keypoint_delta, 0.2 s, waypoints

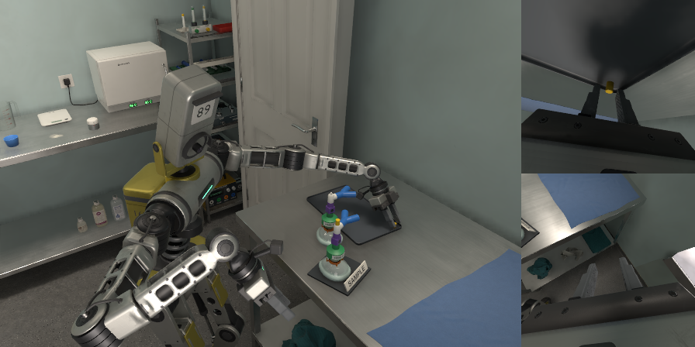R 34 722 649, 62 77 -13, 14 -28 -95, 40. L 466 952 1250, 41 82 -41, 71 0 71, 29. Base. Camera 981, -1 51 86, 100 3 0

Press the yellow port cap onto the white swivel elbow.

R500500501 L500500499480500482520500523 B500500500
